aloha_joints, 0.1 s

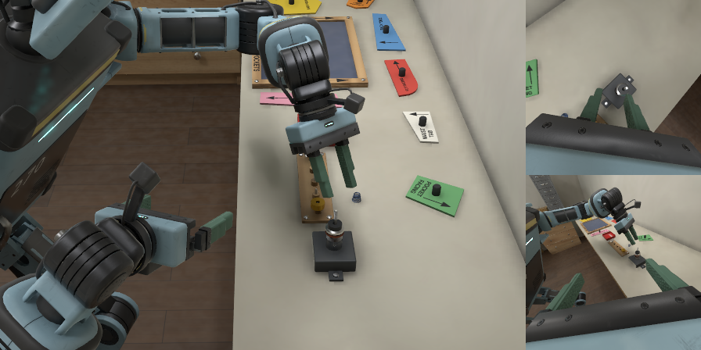R joints 75 44 -7 114 -66 84 -33, 465 -195 270, 9 93 -36, 100 -7 6, 110. L joints 114 36 -73 101 -107 76 25, 604 110 128, 39 -31 -87, -61 -79 0, 39. Torso joints 337. Base. Camera 810 -883 884, -26 77 -59, 95 32 -1
[1.988, 0.637, -1.268, 1.758, -1.859, 1.328, 0.438, 0.35, 1.311, 0.770, -0.127, 1.983, -1.151, 1.463, -0.573, 1.00, 0.337, 0.000, 0.000, 0.000]

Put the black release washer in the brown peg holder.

[1.979, 0.556, -1.309, 1.707, -1.899, 1.294, 0.464, 0.35, 1.307, 0.770, -0.126, 1.984, -1.152, 1.462, -0.575, 1.00, 0.338, 0.000, 0.000, 0.000]
